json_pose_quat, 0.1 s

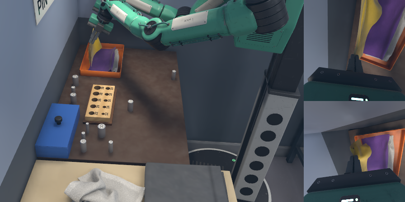R 787 -297 165, 43 8 -90, -88 -16 -44, 2. L 753 -125 163, 42 7 -90, -89 -16 -43, 2. Base. Camera 272 1252 899, 9 -80 -60, -98 -18 8
{"right": {"position": [0.787, -0.297, 0.165], "rotation": [0.175, -0.747, 0.625, -0.144], "gripper": 0.002}, "left": {"position": [0.753, -0.125, 0.163], "rotation": [0.167, -0.749, 0.625, -0.143], "gripper": 0.002}, "base": [0.000, 0.000, 0.000]}

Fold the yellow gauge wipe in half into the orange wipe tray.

{"right": {"position": [0.787, -0.297, 0.166], "gripper": 0.001}, "left": {"position": [0.753, -0.123, 0.164], "gripper": 0.000}}
